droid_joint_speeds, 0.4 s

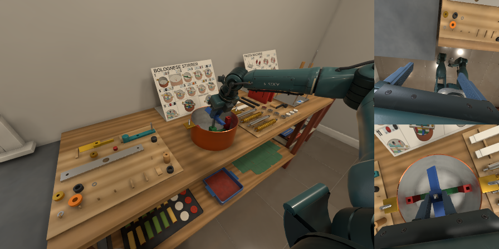R joints 115 61 -123 92 -91 58 30, 564 -379 130, 42 0 -91, 2 -100 1, 27. L joints 130 64 -89 124 -53 109 -113, 291 248 310, 0 0 -100, 0 -100 0, 110. Torso joints 333. Base. Head -24 36. Camera 109 -36 477, 74 -33 -59, -41 -91 0

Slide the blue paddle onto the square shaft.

[-0.27, -0.03, -0.04, -0.04, -0.16, -0.27, 0.09, 0.85, 0.00, 0.00, 0.00, 0.00, 0.00, 0.00, 0.00, 0.00, 0.000, 0.000, 0.000, 0.000, 0.00, 0.00]
